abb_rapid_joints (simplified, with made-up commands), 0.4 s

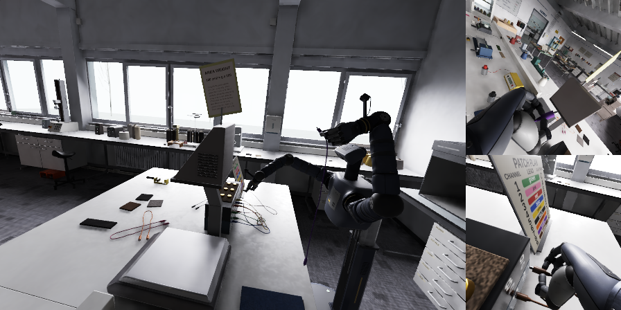R joints 109 20 -120 77 -103 90 -20, 673 -207 121, 44 4 -90, -10 -99 -9, 2, tips 18 34 106, 19 57 108, 6 45 63, -10 43 56, -22 41 51. L joints 149 58 -66 89 -106 112 -68, 390 372 673, 82 -43 -38, -43 -90 10, 1, tips 18 -35 106, 19 -56 108, 6 -45 62, -10 -43 56, -22 -42 51. Torso joints 722. Base. Camera 642 1182 761, 11 -96 -25, -99 -13 7
T_ROB_R: MoveAbsJ [108.5,19.9,-119.7,76.8,-103.3,89.5,-20.1], v10, fine, tool0;
T_ROB_R: g_MoveTo 1.8;
T_ROB_R: Set_thumb [18.2,34.0,106.0];
T_ROB_R: Set_index [18.7,57.0,107.8];
T_ROB_R: Set_middle [6.5,44.8,63.4];
T_ROB_R: Set_ring [-10.1,42.7,56.1];
T_ROB_R: Set_little [-21.6,41.3,51.3];
T_ROB_L: MoveAbsJ [149.5,57.6,-65.9,88.9,-105.6,111.9,-68.4], v10, fine, tool0;
T_ROB_L: g_MoveTo 1.0;
T_ROB_L: Set_thumb [17.8,-34.7,105.8];
T_ROB_L: Set_index [18.6,-56.5,107.6];
T_ROB_L: Set_middle [6.4,-44.8,62.4];
T_ROB_L: Set_ring [-10.4,-43.3,55.5];
T_ROB_L: Set_little [-22.1,-41.8,50.8];
Set_torso [722.1];
Set_base [0.0,0.0,0.0];

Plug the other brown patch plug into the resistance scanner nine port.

T_ROB_R: MoveAbsJ [108.4,19.8,-119.7,76.0,-103.6,89.0,-21.0], v10, fine, tool0;
T_ROB_R: g_MoveTo 0.0;
T_ROB_R: Set_thumb [17.9,37.3,104.9];
T_ROB_R: Set_index [19.4,53.0,105.9];
T_ROB_R: Set_middle [6.5,44.8,63.3];
T_ROB_R: Set_ring [-10.5,42.3,56.4];
T_ROB_R: Set_little [-21.2,41.2,51.4];
T_ROB_L: g_MoveTo 0.0;
T_ROB_L: Set_thumb [17.8,-42.7,101.8];
T_ROB_L: Set_index [20.4,-48.5,103.1];
T_ROB_L: Set_middle [6.4,-44.9,62.4];
T_ROB_L: Set_ring [-10.6,-43.6,55.3];
T_ROB_L: Set_little [-21.5,-41.3,51.1];
